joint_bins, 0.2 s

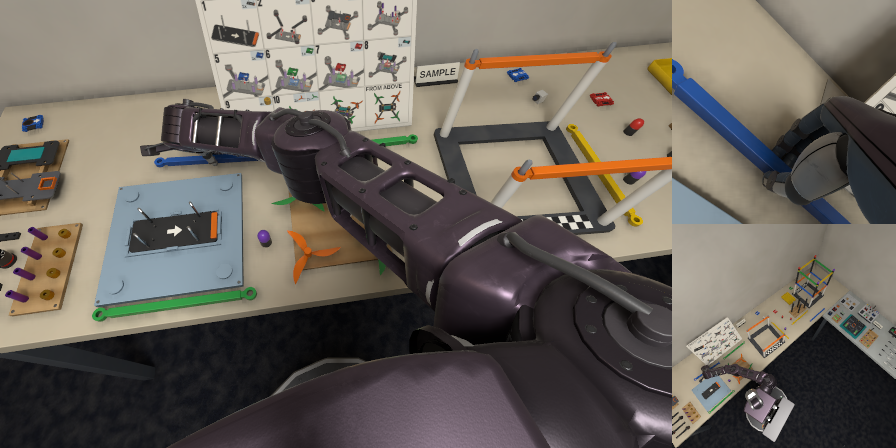R joints 71 -5 -95 36 43 -57 74, 658 30 773, 1 0 -100, 97 -25 1, 10, tips 13 27 104, 17 50 105, 3 49 105, -10 49 102, -23 45 91. Torso joints 624. Base. Head -23 60. Camera 113 -26 1328, 45 -19 -87, -39 -92 0

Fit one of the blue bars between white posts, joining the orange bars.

132 134 130 141 128 120 130 0 128 126 129 128 127 128 128 127 128 128 127 127 128 128 128 128 128 128 128 128 128
